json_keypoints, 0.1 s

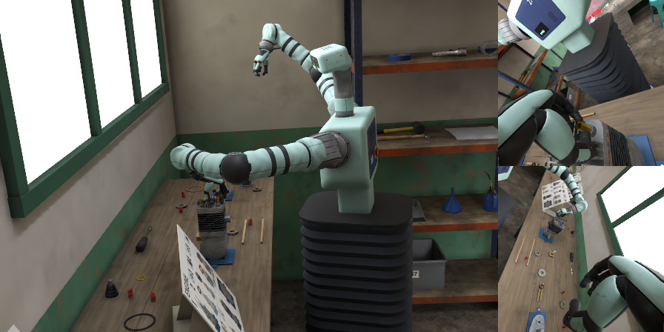R 440 -438 551, 8 -3 -100, 34 94 0, 12, tips 14 22 91, 14 57 92, 6 36 63. L 414 235 224, -1 1 -100, 66 75 0, 6, tips 14 -26 90, 15 -53 92, 6 -37 62. Base. Camera -304 1953 886, 31 -91 -28, -95 -31 -7
{"right": {"points": [430.4, -434.5, 670.8, 435.0, -452.8, 551.2, 445.7, -423.1, 551.3], "thumb": [14.4, 22.3, 90.8], "index": [14.3, 56.7, 91.8], "middle": [5.6, 36.3, 62.6]}, "left": {"points": [415.1, 233.6, 343.6, 422.8, 244.5, 223.6, 405.4, 225.0, 223.6], "thumb": [14.3, -26.0, 90.4], "index": [14.7, -52.8, 91.8], "middle": [5.6, -36.5, 62.3]}, "base": [0.0, 0.0, 0.000]}

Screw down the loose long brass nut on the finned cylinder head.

{"right": {"points": [429.9, -434.4, 671.0, 434.6, -452.7, 551.4, 445.3, -422.9, 551.5], "thumb": [14.7, 21.5, 90.4], "middle": [5.7, 36.3, 61.8]}, "left": {"points": [414.1, 235.4, 343.8, 418.1, 245.8, 223.7, 409.7, 224.5, 223.8], "thumb": [14.3, -26.9, 90.3], "index": [15.5, -49.1, 91.8], "middle": [5.6, -36.6, 61.7]}, "base": [0.0, -0.1, 0.000]}
